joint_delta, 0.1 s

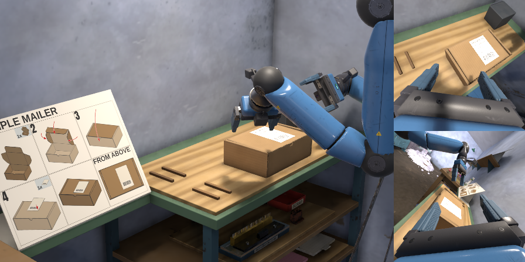R joints 28 -7 105 93 -110 43, 384 -142 1031, 13 99 0, 57 -7 82, 94. L joints 13 -10 136 37 -100 134, 426 160 1019, 45 -50 -74, -75 -66 0, 94. Torso joints 726. Base. Camera -379 1650 1606, 52 -78 -34, -83 -55 0

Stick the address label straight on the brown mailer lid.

L501503501495495504500 B500500500
